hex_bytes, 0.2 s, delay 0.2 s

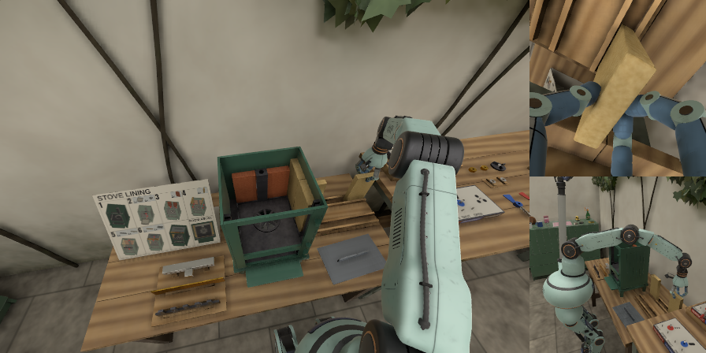R 452 684 600, 0 100 0, -19 0 98, 17, tips 0 -25 147, 7 10 142, -7 10 142. Base. Head -10 49. Camera 875, 0 76 65, 100 0 0

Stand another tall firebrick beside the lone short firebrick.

88181964E8068438A0FD080080080081D7F68027F27FD800800800800800800
